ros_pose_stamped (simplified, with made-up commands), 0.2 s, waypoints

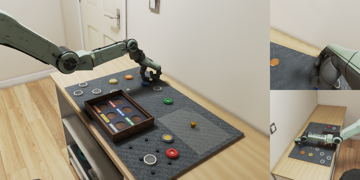R 839 -98 13, 4 -2 -100, 87 -50 4, 6, tips 22 37 128, 24 71 131, 8 53 83, -13 49 74. Base. Camera -33 -903 674, 58 62 -52, 74 -67 1
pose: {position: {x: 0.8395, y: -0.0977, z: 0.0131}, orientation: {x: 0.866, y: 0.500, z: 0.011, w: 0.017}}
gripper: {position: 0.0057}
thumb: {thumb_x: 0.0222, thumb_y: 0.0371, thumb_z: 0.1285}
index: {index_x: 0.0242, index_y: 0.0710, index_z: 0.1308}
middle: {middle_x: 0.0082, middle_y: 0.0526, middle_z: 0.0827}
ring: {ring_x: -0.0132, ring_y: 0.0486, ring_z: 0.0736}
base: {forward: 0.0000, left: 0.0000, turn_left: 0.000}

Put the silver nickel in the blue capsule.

pose: {position: {x: 0.8045, y: -0.1063, z: 0.0331}, orientation: {x: 0.823, y: 0.567, z: 0.012, w: 0.018}}
gripper: {position: 0.0000}
thumb: {thumb_x: 0.0222, thumb_y: 0.0391, thumb_z: 0.1275}
index: {index_x: 0.0242, index_y: 0.0676, index_z: 0.1287}
middle: {middle_x: 0.0082, middle_y: 0.0536, middle_z: 0.0789}
ring: {ring_x: -0.0132, ring_y: 0.0496, ring_z: 0.0706}
base: {forward: 0.0005, left: 0.0000, turn_left: 0.000}
